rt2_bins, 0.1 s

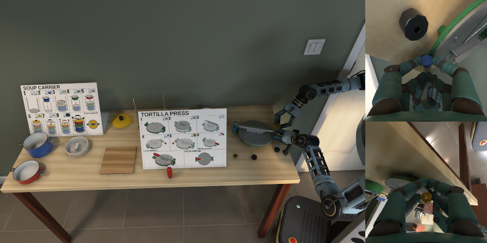R 412 -203 50, 38 51 -77, -91 34 -22, 0, tips 19 -4 130, 19 9 130, -19 19 131, -19 -18 131. L 399 -124 42, 54 -55 -63, 82 18 55, 15, tips 18 17 130, 19 -14 130, -19 -5 131, -19 4 131. Base. Camera 447 894 1080, 32 -63 -71, -90 -43 -4

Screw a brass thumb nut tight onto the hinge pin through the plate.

0 128 127 128 117 119 145 255 128 128 128 128 128 128 128 128 128 128 128 128 128 128 128 128 128 128 254 128 128 128 128 128 128 128 128 128 128 128 128 128 128 128
